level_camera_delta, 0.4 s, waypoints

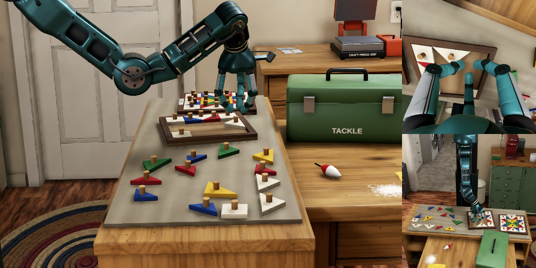R 80 425 1655, 0 100 0, -24 0 -97, 21, tips 0 -19 152, 16 9 152, -16 9 152. Base. Camera 1407, -1 29 96, 100 3 0

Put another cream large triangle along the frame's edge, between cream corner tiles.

R516500337500532500499t500500500i500500500m500500500 B500500500
